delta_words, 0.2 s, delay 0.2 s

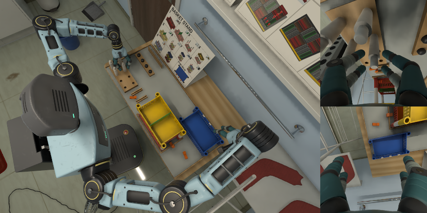R 300 697 68, 0 100 0, -39 0 92, 112, tips 19 -66 131, 19 66 131, -19 66 131, -19 -66 131. L -189 964 572, 11 93 -36, 95 0 30, 32, tips 18 24 131, 19 -24 131, -19 -24 131, -19 24 131. Base. Camera 1066, 4 95 31, 100 -4 0

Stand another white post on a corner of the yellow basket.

R right 0i500500500m500500500 L right 1 near 2 close 2t500498500i500503500m500502500r500498500 B500500500
